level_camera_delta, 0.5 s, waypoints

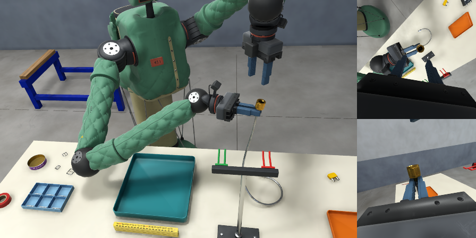R 203 571 708, 90 -3 -43, -43 -8 -90, 9. L 197 443 714, 0 100 0, 46 0 -89, 50. Camera 930, -6 63 77, 100 9 0

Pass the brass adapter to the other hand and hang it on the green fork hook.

R496489497499504495491 L502499497500497500500
